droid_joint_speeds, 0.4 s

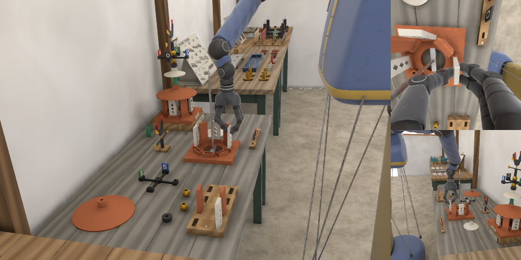R joints 84 58 -121 122 -60 -20 -25, 513 -347 126, -2 0 -100, -99 11 2, 6, tips 0 -14 176, 15 14 178, -15 15 177. Torso joints 841. Base. Camera 326 1248 784, 19 -91 -38, -98 -18 -6

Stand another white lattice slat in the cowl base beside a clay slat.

[-0.03, -0.01, 0.00, -0.02, 0.02, -0.01, -0.01, 1.00, 0.000, 0.000, 0.000, 0.000, 0.000, 0.000, 0.000, 0.000, 0.000, 0.000, 0.000, 0.000, 0.000]
